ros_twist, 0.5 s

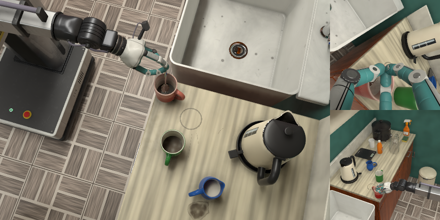R 12 801 143, -4 85 -53, 88 28 38, 0, tips 0 -8 146, 6 5 146, -5 5 146. Camera 378 922 1074, -24 -8 -97, -28 96 -1

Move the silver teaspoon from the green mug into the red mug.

twist: {linear: {x: 0.000, y: 0.001, z: -0.027}, angular: {x: 0.00, y: 0.00, z: 0.00}}
gripper: {position: 0.000}
thumb: {thumb_x: 0.000, thumb_y: 0.000, thumb_z: 0.000}
index: {index_x: 0.003, index_y: 0.000, index_z: 0.001}
middle: {middle_x: 0.000, middle_y: 0.000, middle_z: 0.000}
